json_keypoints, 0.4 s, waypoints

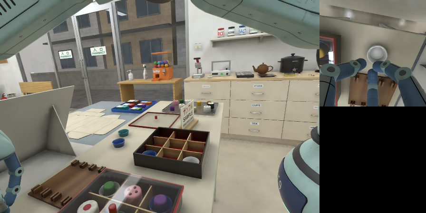R 585 286 85, -1 -1 -100, 94 -34 -1, 9, tips 0 -21 147, 8 4 147, -7 4 147. Base. Camera 206 392 320, 38 -88 -27, -92 -38 -7
{"arm": {"points": [586.3, 286.9, 204.9, 571.4, 290.7, 85.0, 598.8, 280.7, 84.9], "thumb": [0.0, -20.8, 146.6], "index": [7.7, 4.0, 147.1], "middle": [-7.4, 3.9, 147.1]}, "base": [0.0, 0.0, 0.000]}

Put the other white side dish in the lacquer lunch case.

{"arm": {"points": [588.7, 288.9, 186.6, 574.2, 294.2, 66.8, 600.8, 283.5, 66.5], "thumb": [0.0, -20.9, 146.0], "index": [7.2, 4.2, 146.8], "middle": [-7.4, 4.5, 146.7]}, "base": [-0.1, -0.2, 0.000]}
